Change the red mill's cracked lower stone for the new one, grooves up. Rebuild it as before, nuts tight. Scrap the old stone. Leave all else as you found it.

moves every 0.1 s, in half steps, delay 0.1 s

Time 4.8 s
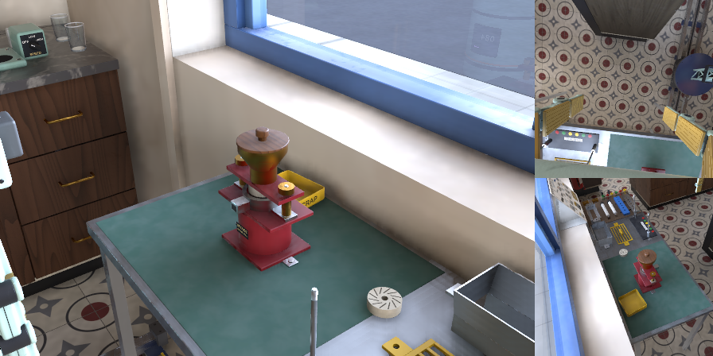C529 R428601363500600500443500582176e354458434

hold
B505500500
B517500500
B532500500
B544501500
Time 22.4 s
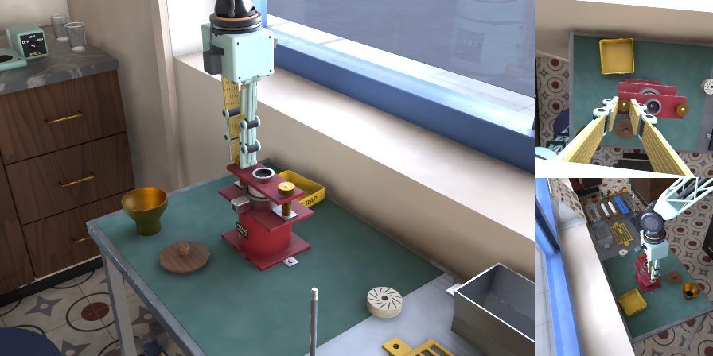C529 R486624497500600500559500419028e403456509

R500498500500418500500
R500498500500418500500
R500498500500418500500
R501498498500420500500
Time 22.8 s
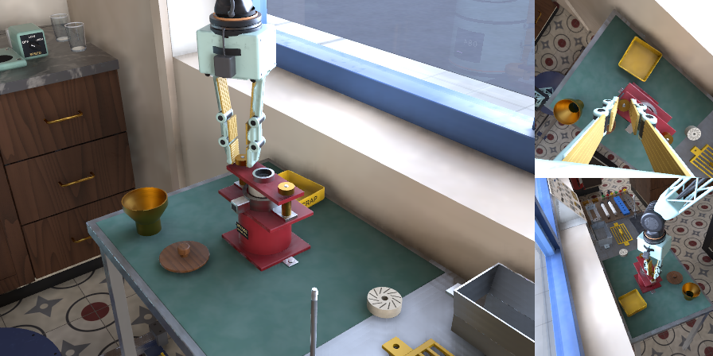C529 R486624497500600500595500468028e403456509

R501498498500420500500
R501498498500420500500
R500498500500418500500
R500498500498418499500
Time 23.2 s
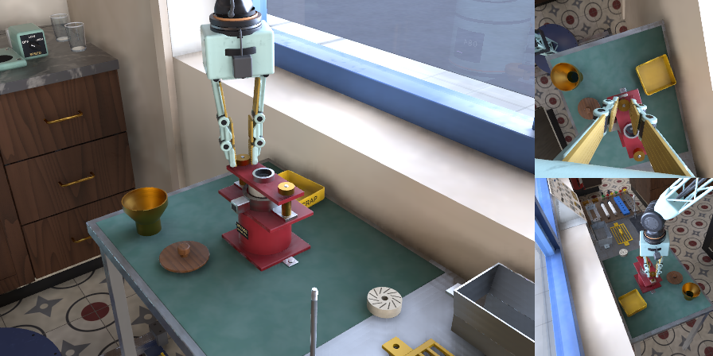C529 R486624497500600500596500527028e403456508

R500498500498420499500
R501498498500420500500
R501498498500418500500
R501498498500418500500
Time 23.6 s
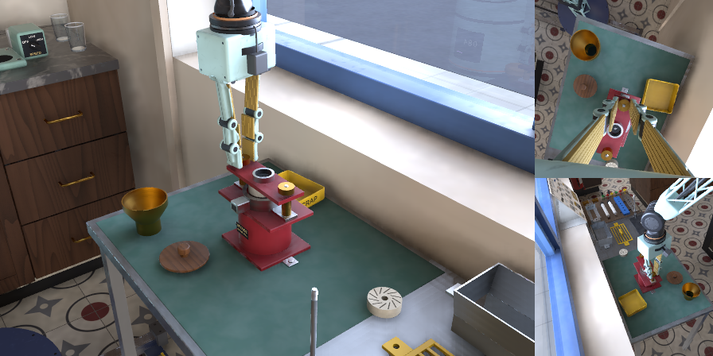C529 R486624497500600500564500577028e403456509

R500498500498420499500
R500498500500420500500
R500498500500418500500
R501498498498418499500
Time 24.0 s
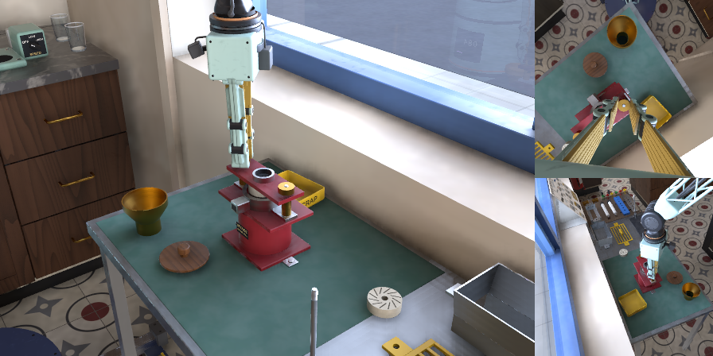C529 R486624497500600500509500600028e403456508

R500498500498420499500
R500498500500420500500
R500498500500420500500
R500498500500418500500
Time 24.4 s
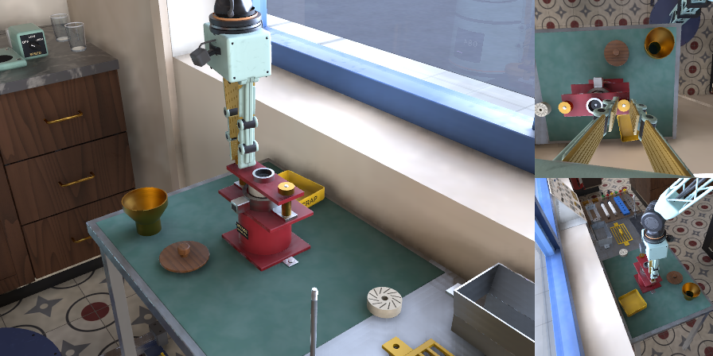C529 R486624497500600500451500587028e403456508

R500498500500418500500
R500498500498418499500
R500498500498420499500
R500498500500420500500
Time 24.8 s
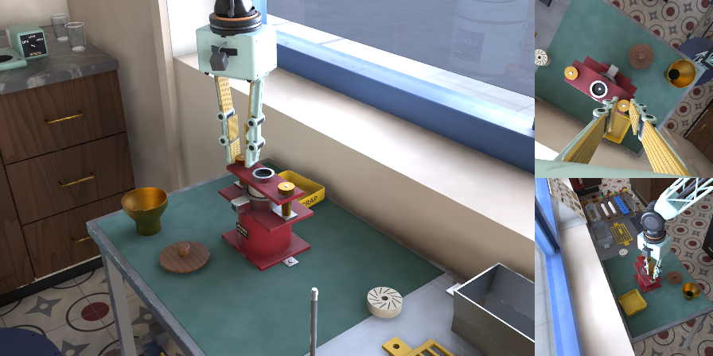C529 R486624497500600500410500543028e403456508

R500498500500420500500
R500498500500418500500
R500500500500418500500
R500500500498420499500
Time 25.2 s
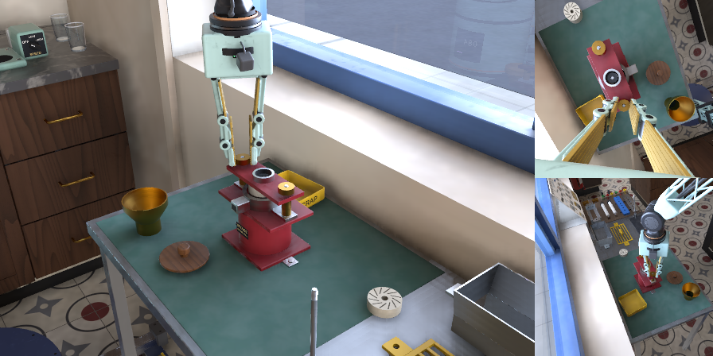C529 R486623497500600500401500484028e403456508

R500500500498420499500
R500500500500418500500
R500500500502418501500
R500498500500420500500
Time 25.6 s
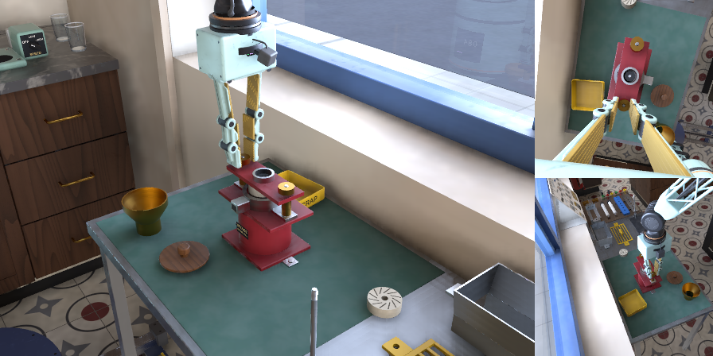C529 R486623497500600500428500431028e403456509

R500498500498422499511
R500500500498442499500
R500500500500468500500
R500500500500488500500
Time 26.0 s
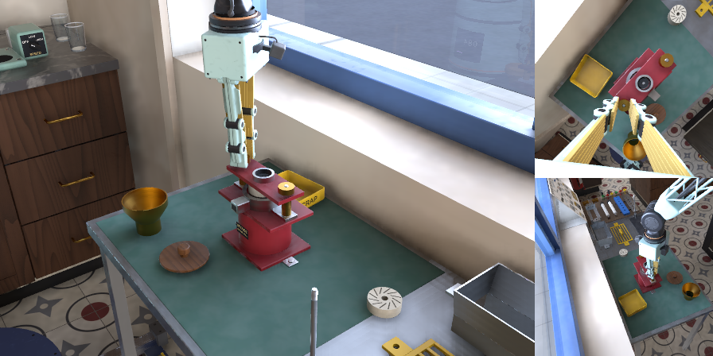C529 R486623497500600500468500405030e403456509

hold
hold
R500500500500500500500
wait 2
R500500500500534500500
R500500500500568500500
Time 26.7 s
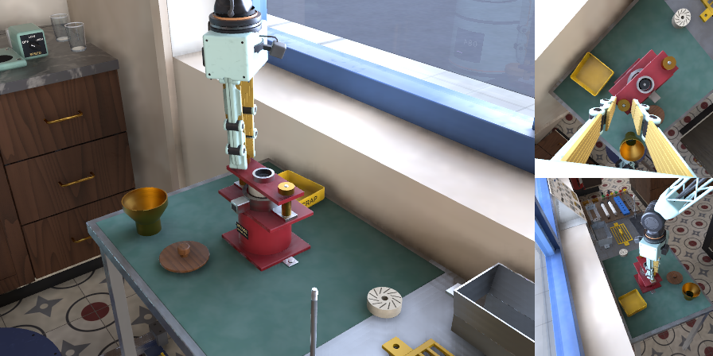C529 R486623497500600500472500404039e403456509

R500500500500582500500
R500500500500582500500
R500498500500580500500
R500498500500580500500
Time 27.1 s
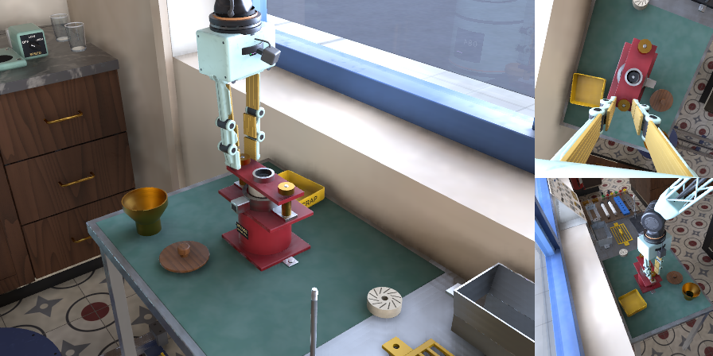C529 R486623497500600500426500433039e403456509

R500500500500582500500
R500502500500582500500
R500500500500580500500
R500500500500580500500
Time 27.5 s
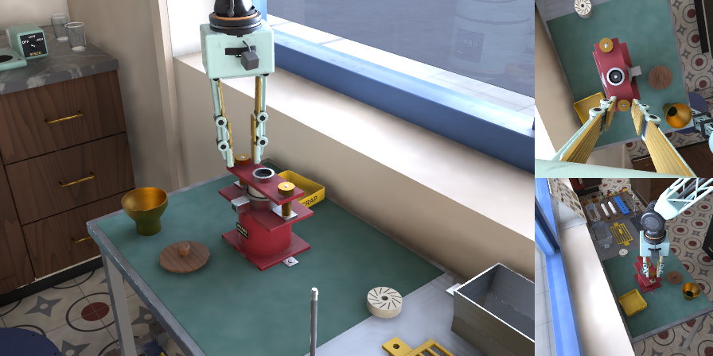C529 R486623497500600500401500487039e403456509

R500500500500582500500
R500500500500582500500
R500500500500580500500
R500500500500580500500
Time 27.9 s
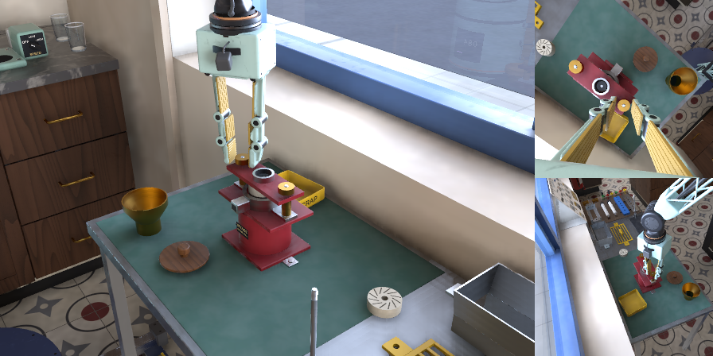C529 R486623497500600500411500546039e403456509

R500500500500582500500
R500500500500582500500
R502500501500580500500
R500500500500580500500
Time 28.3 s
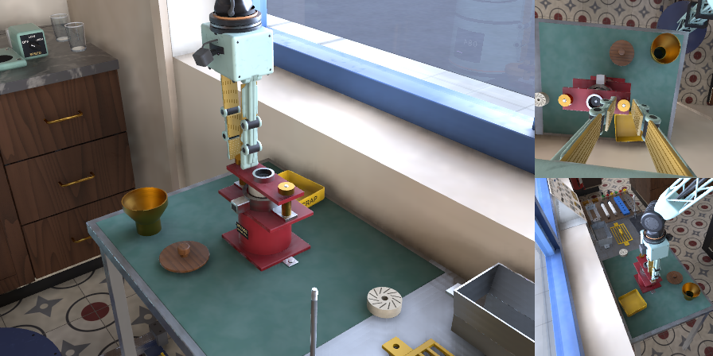C529 R486623497500600500453500588039e403456509

R500500500501580498500
R500500500501582498500
R500500500500582500500
R500500500502580501500
